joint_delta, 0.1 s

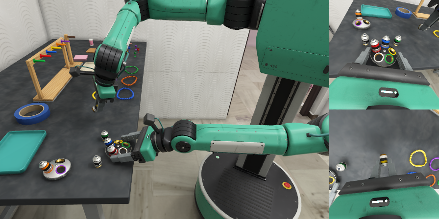R joints 81 79 -97 103 -116 85 61, 496 -589 62, 0 -38 -93, -53 -79 32, 20. L joints 54 -19 -81 50 -126 17 -4, 589 -415 16, 32 -86 -40, -94 -35 1, 79. Torso joints 615. Camera 924 -87 471, -73 -39 -56, -50 87 4

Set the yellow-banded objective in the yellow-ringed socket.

R528420495432612576369492 L500500501501499500501491
